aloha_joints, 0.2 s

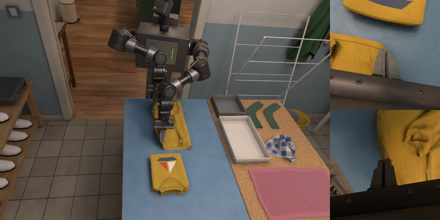R joints 116 -1 -106 103 -69 22 4, 445 0 944, 0 -2 -100, -18 98 -2, 3. L joints 101 1 -117 65 -62 -5 -13, 714 72 880, 46 4 -89, 17 -99 4, 3. Torso joints 650. Base. Camera 1542 33 1889, -73 3 -68, -7 99 11
[1.772, 0.011, -2.037, 1.134, -1.074, -0.083, -0.231, 0.03, 2.025, -0.013, -1.849, 1.804, -1.209, 0.387, 0.065, 0.02, 0.650, 0.000, 0.000, 0.000]

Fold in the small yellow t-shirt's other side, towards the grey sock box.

[1.776, 0.047, -2.030, 1.178, -1.062, -0.097, -0.232, 0.00, 2.030, -0.076, -1.833, 1.756, -1.218, 0.400, 0.084, 0.00, 0.650, 0.000, 0.000, 0.000]
